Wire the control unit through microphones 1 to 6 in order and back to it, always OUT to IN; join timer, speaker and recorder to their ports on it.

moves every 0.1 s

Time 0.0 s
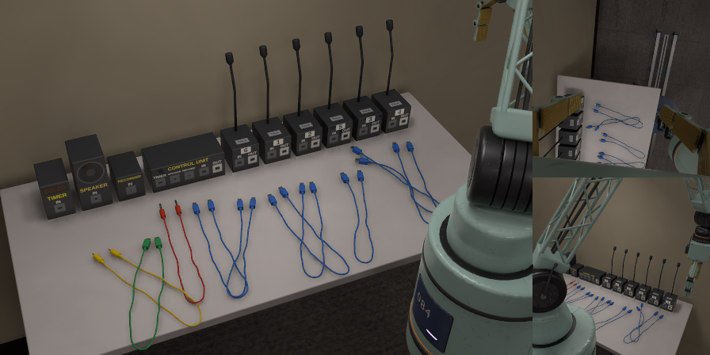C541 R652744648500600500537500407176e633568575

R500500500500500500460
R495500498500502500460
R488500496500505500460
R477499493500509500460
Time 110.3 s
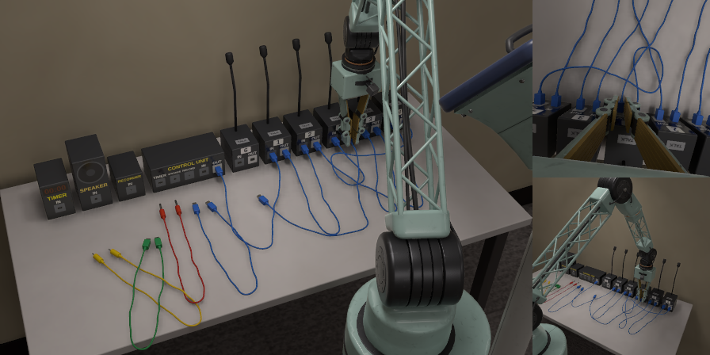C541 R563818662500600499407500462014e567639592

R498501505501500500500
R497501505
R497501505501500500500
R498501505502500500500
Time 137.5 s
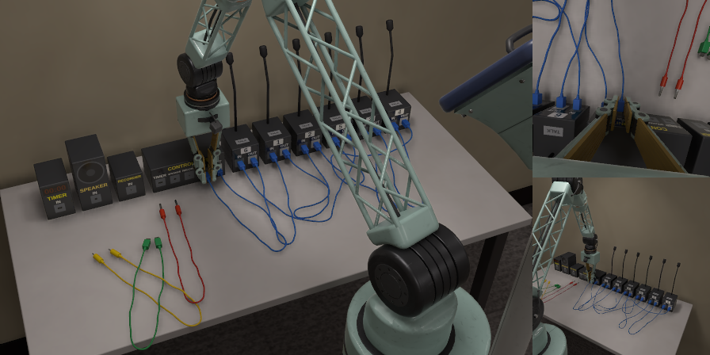C541 R462818621500600499408500462014e503637567

R498500505
R498500504
R498501505
R498501505501500501500
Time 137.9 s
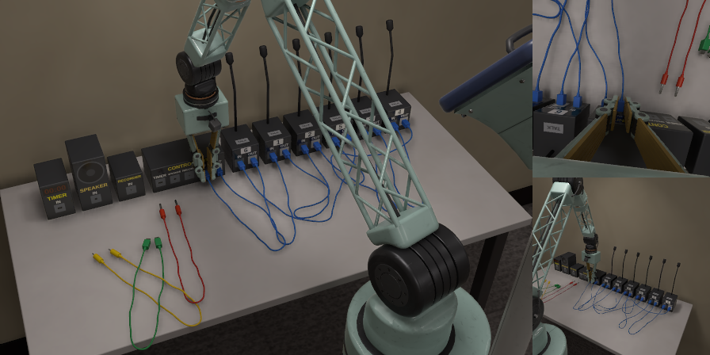C541 R461818622500600499408500462014e503638568

R498501506502500501500
R498501506
R497501506
hold
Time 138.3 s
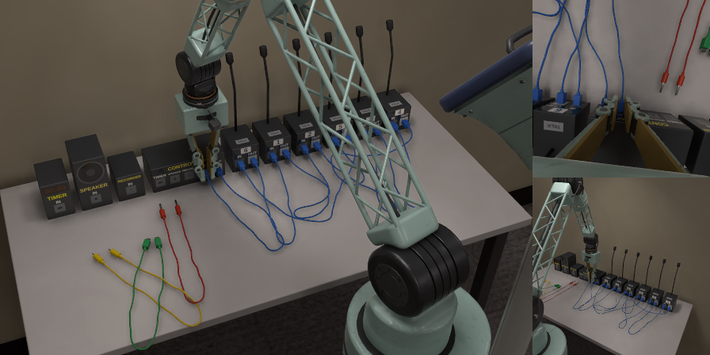C541 R461818623500600500408500462014e503639568

R497501506502500501500
hold
hold
R499500503501500501500
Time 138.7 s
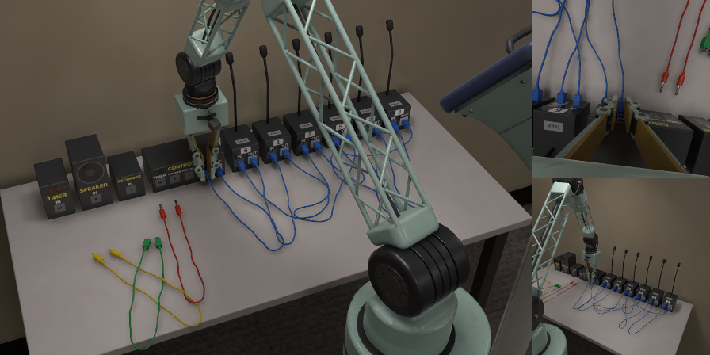C541 R461818623500600500408500462014e503638568

R500500500500500500500
R500500499
hold
hold
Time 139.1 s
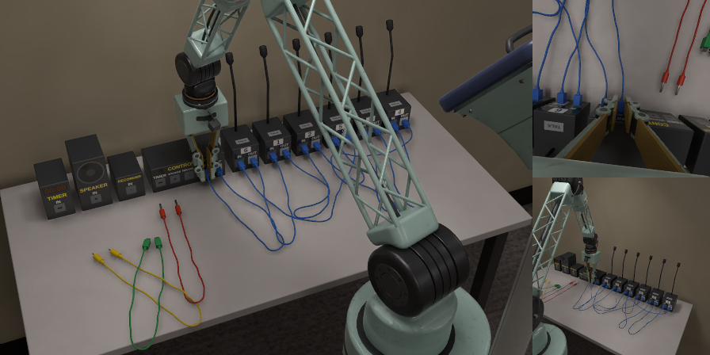C541 R461819623500600501407501462014e503638567

R501500500499500500516
hold
R501500499500500500500
hold
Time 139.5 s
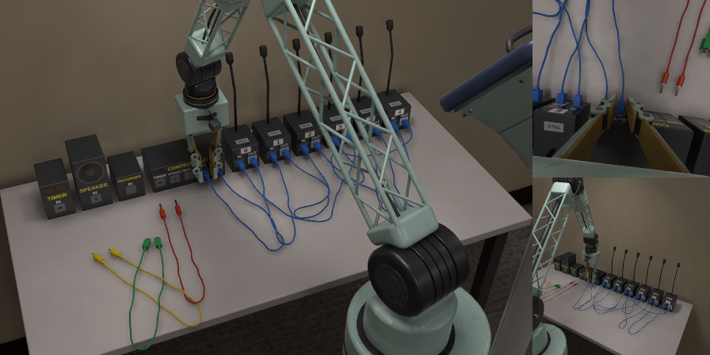C541 R461818622500600500408500462031e503638568

R499500500
hold
hold
hold
R501493498
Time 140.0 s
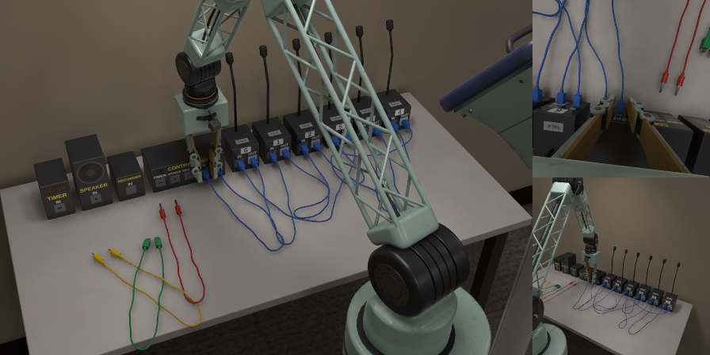C541 R461819623500600500408500462030e503638567

R500486494500501500490
R495480485500504500500
R487481475500507500500
R479488464500510500500
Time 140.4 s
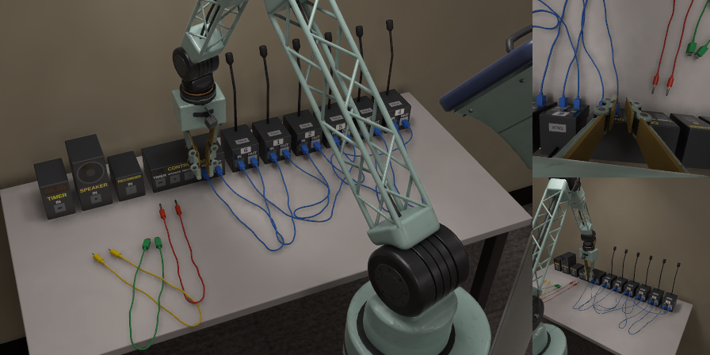C541 R459812617500600500406500467020e504633561

R474494458500511500500
R471500455499512500500
R471501456499512500500
R471501456499512500500
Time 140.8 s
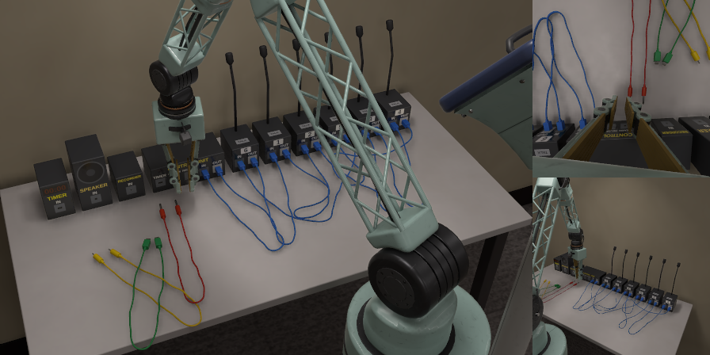C541 R448810599500600501401501484020e496630550

R470502456499512500500
R470501456498512501500
R471502457498512501500
R474501459498511501500
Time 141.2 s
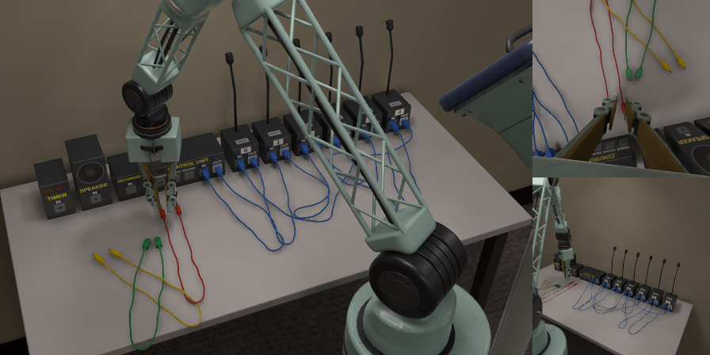C541 R435811581501600501400501501020e488629539

R477501464499510501500
R483501473499507501500
R488500481498505501500
R494500491
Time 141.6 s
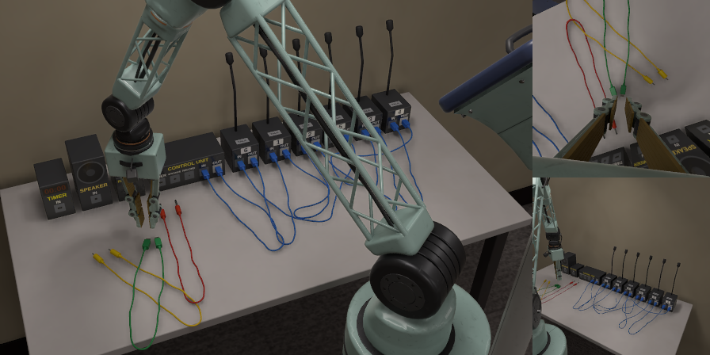C541 R428811569501600501401501512020e483629532

hold
hold
hold
hold
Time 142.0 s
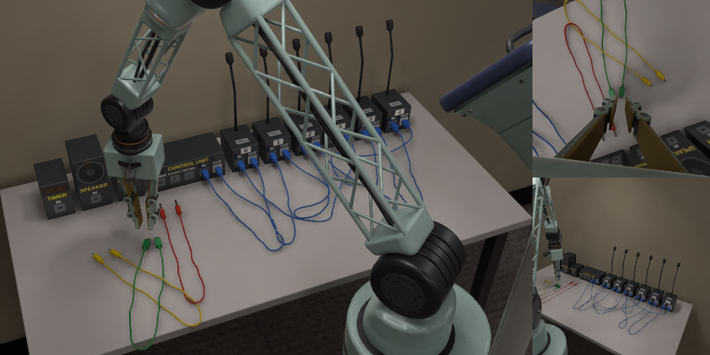C541 R427811568500600500401500513020e483629532

hold
hold
R499500494
R499502488
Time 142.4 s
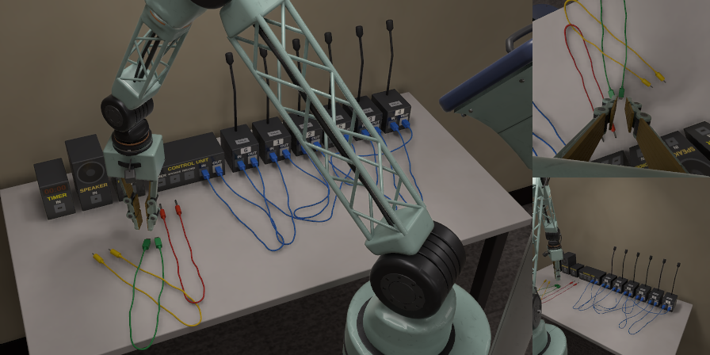C541 R427811567500600499401500513020e483629532

R498507480
R498515479
R499524484
R500529493
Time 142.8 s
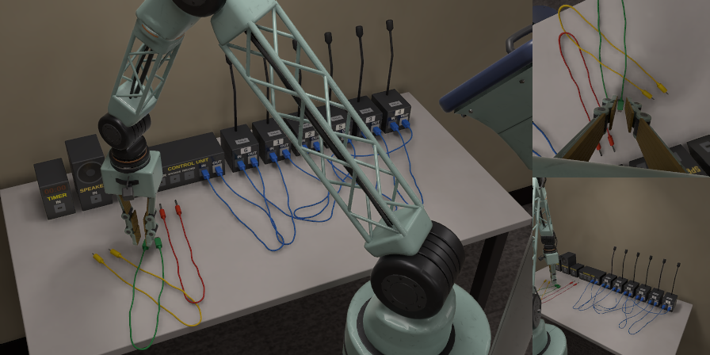C541 R426819560500600500401500513020e479631529

R500525499
R500517501
R500508501
hold
